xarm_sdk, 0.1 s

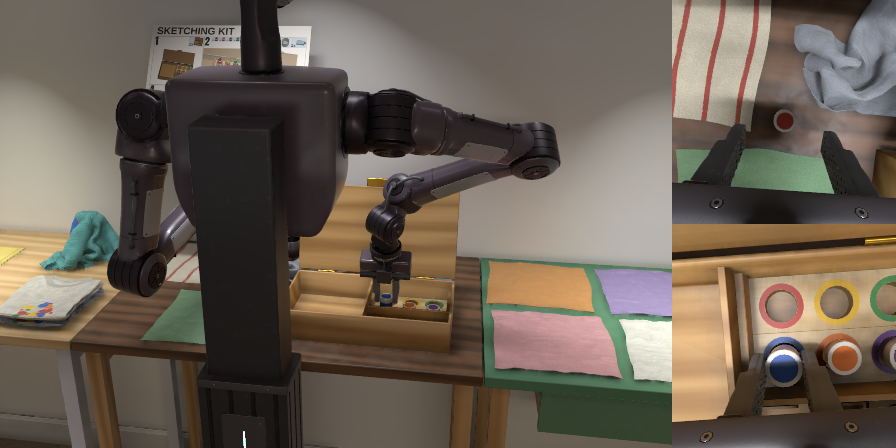R 305 -200 62, 27 0 -96, 0 -100 0, 29. L 420 175 138, 31 0 -95, 0 -100 0, 64. Base. Camera -1165 -346 814, 92 16 -36, 17 -99 -1
right.set_servo_cartesian([304.7, -199.6, 61.7, -179.8, -15.6, 0.0])
right.set_gripper_position(227)
left.set_servo_cartesian([420.4, 175.4, 137.5, 180.0, -18.0, 0.1])
left.set_gripper_position(495)
base.move(0.0, 0.0, 0.0)

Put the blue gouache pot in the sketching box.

right.set_servo_cartesian([305.1, -199.2, 56.1, -180.0, -16.2, 0.1])
right.set_gripper_position(193)
left.set_servo_cartesian([420.3, 175.2, 137.7, 180.0, -18.0, 0.1])
